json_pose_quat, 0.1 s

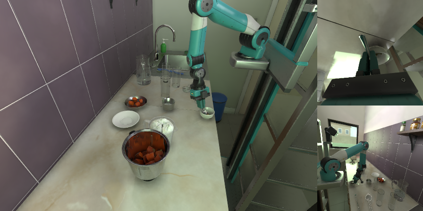R 439 101 59, -25 18 -95, -77 -63 8, 5. Camera 471 876 568, 23 -79 -57, -96 -27 -1
{"arm": {"position": [0.439, 0.101, 0.059], "rotation": [0.029, -0.891, 0.427, 0.153], "gripper": 0.005}}

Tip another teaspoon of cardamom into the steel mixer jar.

{"arm": {"position": [0.440, 0.099, 0.062], "rotation": [0.074, -0.885, 0.413, 0.204], "gripper": 0.000}}
